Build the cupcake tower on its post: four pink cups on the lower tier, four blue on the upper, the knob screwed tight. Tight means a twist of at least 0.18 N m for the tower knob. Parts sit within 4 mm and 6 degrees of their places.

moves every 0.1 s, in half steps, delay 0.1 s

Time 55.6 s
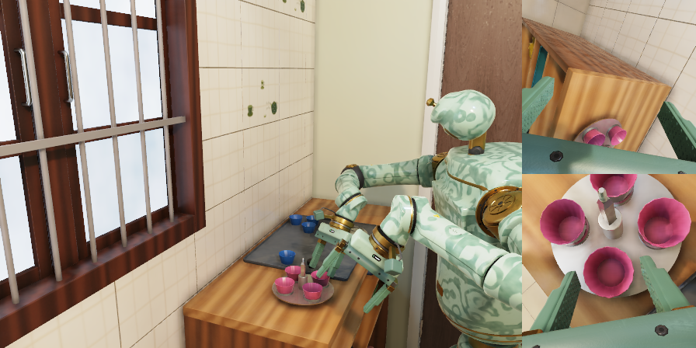C513 R544635531456585471445500584064e586589619 L543613454446582516421443523110e609582384

R543478595501506497500
R543494599501506497500
R539500594501506497500
R530502583501506497497
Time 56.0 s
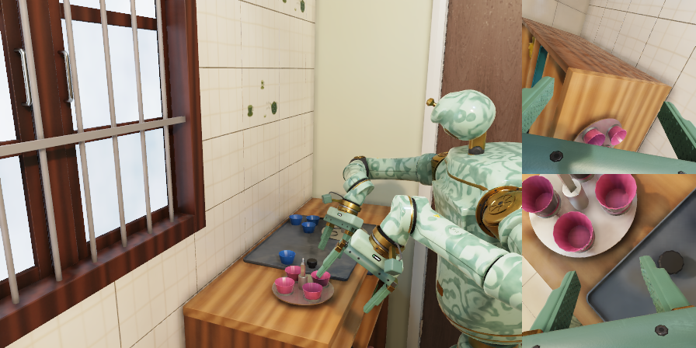C513 R554631553456586474449500586064e600586636 L543613454446582516421443523110e610582384

R518502570
R508502572500504500500
R505502586500506500500
R509502602501506497500e591482549
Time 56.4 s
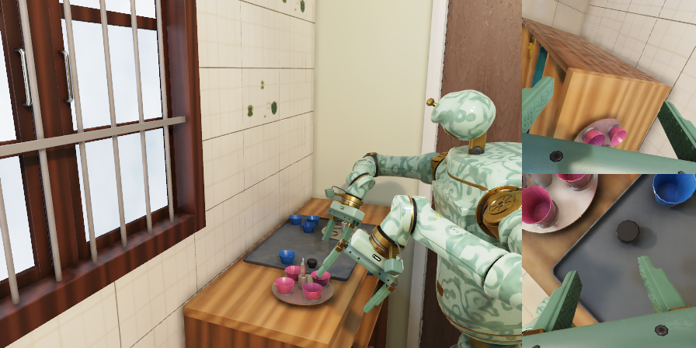C513 R556631566455586475452500588061e615585646 L543613454446582516421443523110e610582384

R517502610501506497500e603478546
R526500610
R534500609500506500500
R541498606502506499497
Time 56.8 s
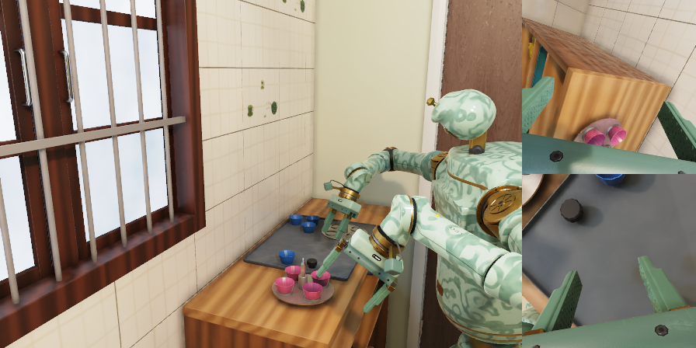C513 R560632589455586477455500589061e638581655 L543613454446582516421443523110e610582384

R549498603501506497500
R557498598501506497500
R564498593502508499500
R563496580502506499500
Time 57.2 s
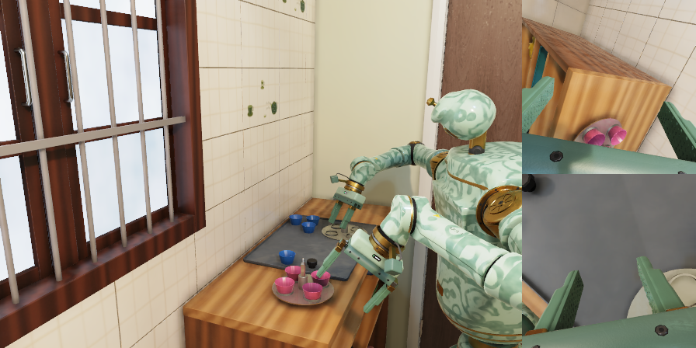C513 R571632611455587480459500591058e662575655 L543613454446582516421443523110e610582384

R557496565499504498500e590484482
R547498556499504498500
R535498559502504499500
R528500564502504499500
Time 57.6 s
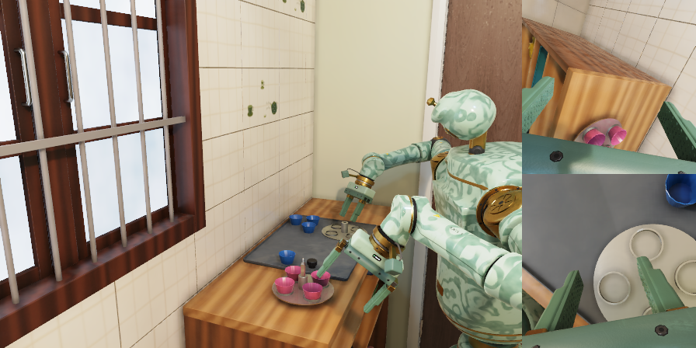C513 R582631625455587481462500592058e678572651 L543613454446582516421443523110e610582384

R525500567501504497500
R519506557499504498500
R507518534500504500500
R499520513
